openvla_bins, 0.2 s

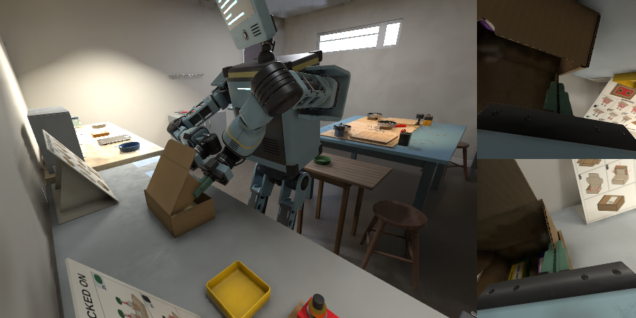R -262 54 830, -73 56 -40, -59 -22 78, 2. L -135 106 689, -61 68 -40, 73 28 -63, 2. Base. Camera 455, -4 -93 -36

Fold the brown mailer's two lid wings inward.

128 128 128 128 128 128 0 128 128 128 128 128 128 0 128 128 128
